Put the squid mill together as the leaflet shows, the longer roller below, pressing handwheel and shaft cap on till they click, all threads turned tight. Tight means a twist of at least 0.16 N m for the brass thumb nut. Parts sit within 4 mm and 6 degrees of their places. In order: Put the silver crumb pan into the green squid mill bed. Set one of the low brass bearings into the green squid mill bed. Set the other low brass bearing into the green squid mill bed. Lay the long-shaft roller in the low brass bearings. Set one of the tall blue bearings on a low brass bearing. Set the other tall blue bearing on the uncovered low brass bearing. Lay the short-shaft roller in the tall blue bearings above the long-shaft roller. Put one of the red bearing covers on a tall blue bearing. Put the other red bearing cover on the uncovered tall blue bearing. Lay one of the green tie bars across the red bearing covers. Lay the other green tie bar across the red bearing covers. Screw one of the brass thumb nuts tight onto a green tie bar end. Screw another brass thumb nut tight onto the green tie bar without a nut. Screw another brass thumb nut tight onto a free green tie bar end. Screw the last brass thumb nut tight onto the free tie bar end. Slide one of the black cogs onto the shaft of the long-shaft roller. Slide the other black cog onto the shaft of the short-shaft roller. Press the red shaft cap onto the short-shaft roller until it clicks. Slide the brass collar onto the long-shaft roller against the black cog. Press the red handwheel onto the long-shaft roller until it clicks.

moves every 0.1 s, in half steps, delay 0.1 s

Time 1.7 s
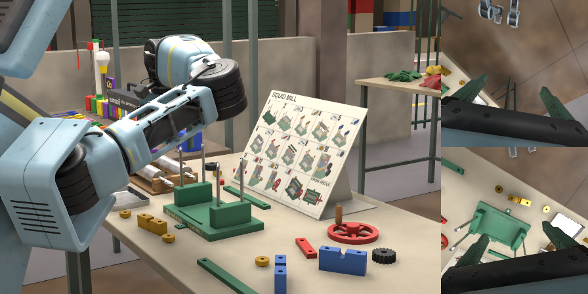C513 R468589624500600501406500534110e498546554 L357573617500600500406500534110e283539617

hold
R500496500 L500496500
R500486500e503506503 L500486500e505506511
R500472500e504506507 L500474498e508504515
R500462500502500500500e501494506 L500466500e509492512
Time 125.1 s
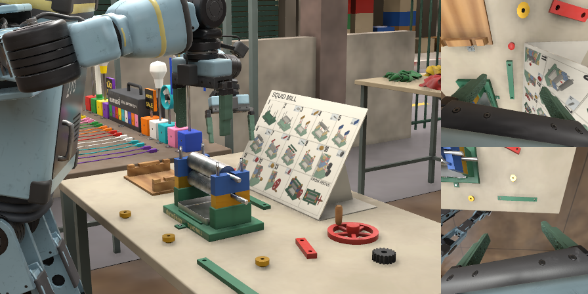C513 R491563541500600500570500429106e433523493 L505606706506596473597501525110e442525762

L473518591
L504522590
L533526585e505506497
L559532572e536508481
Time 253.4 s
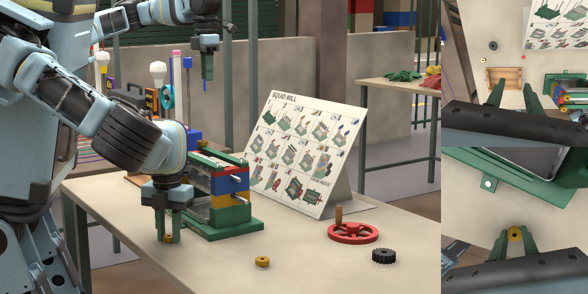C513 R469638597500600500591500459028e459562524 L489563721500600500527500404038e429517768

R508444506501482498500e518464498
R515428511501470498500
R519416512501464498500
R523410509500462498500
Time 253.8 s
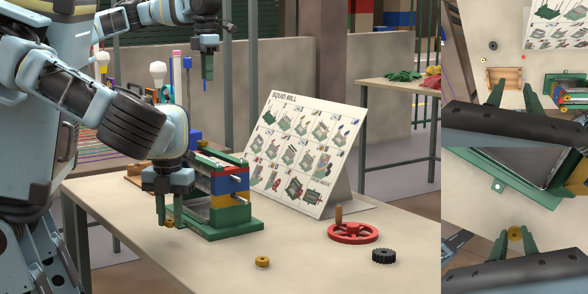C513 R471627598501600501596499471028e462555523 L489563721500600500527500404038e429517768

R522410507500460498500
R524410506500460500500
R530412503500462500500
R538416503500462500500
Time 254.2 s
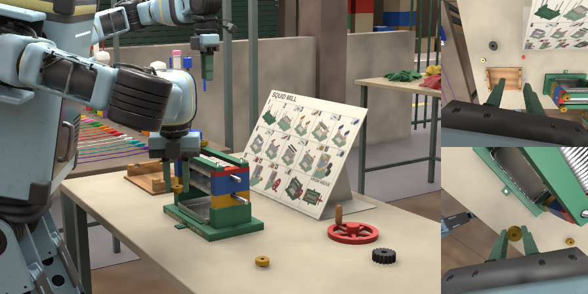C513 R476607600502600502600498500028e465544523 L489562721500600500527500404038e429517768

R549426506498462500500
R560440510498462500500e515456521
R571466513498462500500
R574488515498464500500
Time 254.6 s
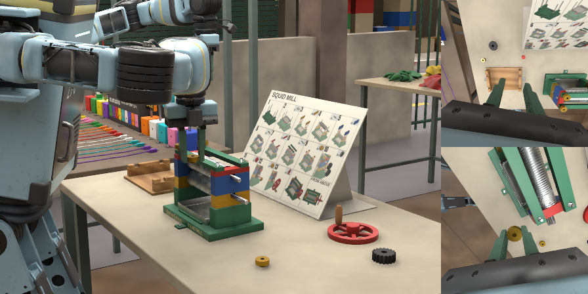C513 R486591601501600501596498528028e468534525 L489562721500600500527500404038e429517768

R559502512498472500500
R539504509500482498500
R519504503500492498500
hold
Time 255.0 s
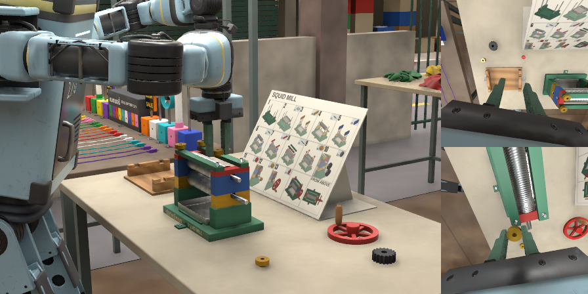C513 R498590604501600500588499548028e471532531 L490563721500600500527500404038e429517768

R500500500
hold
hold
R496504507
R493510512
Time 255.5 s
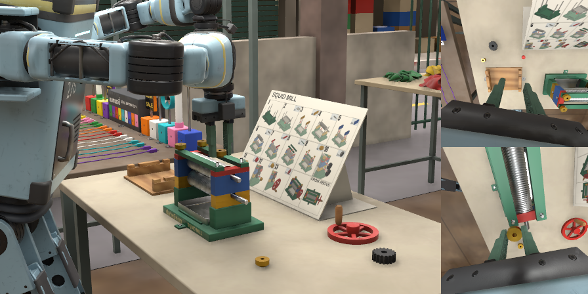C513 R499590604501600500587499548028e471532532 L489563721500600500527500404038e429517768

R493516512
R494516510
R495516505
R499514502
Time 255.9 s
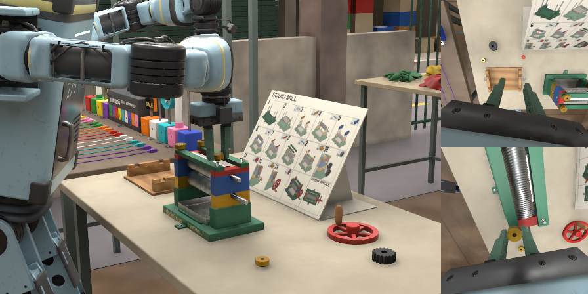C513 R498593606501600500587499548028e472534534 L489563721500600500527500404038e429517768

R500508500
hold
R500502500
hold
R500502500500506502500
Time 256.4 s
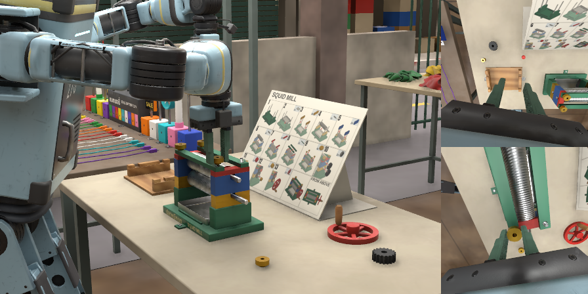C513 R498595606501600500587499548028e472535534 L489562721500600500527500404038e429517768

R500502500500542502500
R500502500500582500500
R500502500500600500500
R500502500500602500500
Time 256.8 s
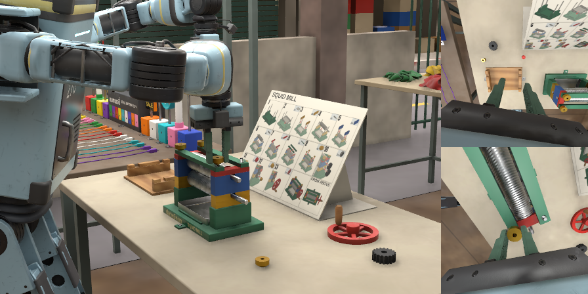C513 R498595606501600500598499520027e472536534 L489563721500600500527500404038e429517768

R500502500500604500500e500502502
R500502500500604500500
R500502500500604500500
R500502500500604500500
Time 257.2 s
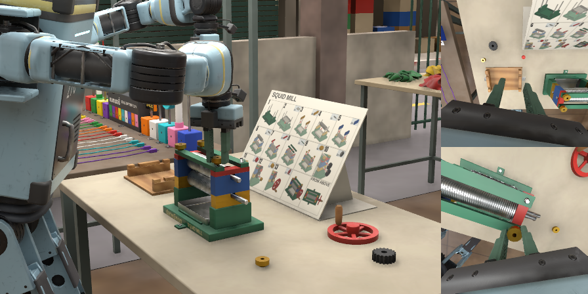C513 R498595606501600500584499446027e472537534 L489562721500600500527500404038e429517768

R500502500500604500500
R500502500500604500500
R500502500500602500500
R500502500500602500500e500504500
